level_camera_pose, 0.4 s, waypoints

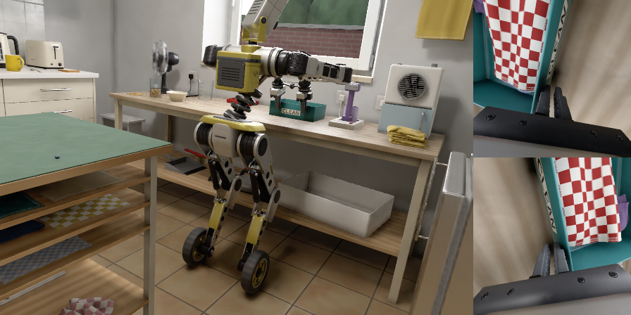R 411 281 2041, 14 96 23, 52 -27 81, 9. L 272 281 2129, 13 97 22, -51 26 -82, 9. Base. Camera 1121, 2 28 96, 100 -8 0
R603570760514596523552473581009 L568570782513597522449526418009 B500500500

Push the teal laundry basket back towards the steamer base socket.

R607570767516595525551470581010 L572570789516596525449529419010
